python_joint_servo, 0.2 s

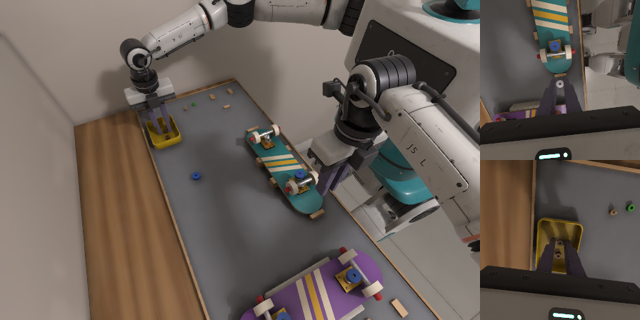R joints 94 29 -112 44 -73 78 -83, 623 -328 30, 0 -1 -100, -99 -11 0, 21. L joints 98 35 -82 129 103 -96 11, 306 105 143, 0 0 -100, -99 -10 0, 17. Torso joints 305. Base. Camera 564 297 588, -19 -58 -79, -94 34 -2
right.servo_j([1.644, 0.503, -1.963, 0.772, -1.272, 1.370, -1.451])
right.gripper.move(0.021)
left.servo_j([1.703, 0.615, -1.430, 2.252, 1.795, -1.668, 0.190])
left.gripper.move(0.017)
torso.move(0.305)
base.move(0.000, 0.000, 0.000)

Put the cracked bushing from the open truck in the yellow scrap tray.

right.servo_j([1.673, 0.508, -1.957, 0.782, -1.272, 1.399, -1.447])
left.gripper.move(0.000)
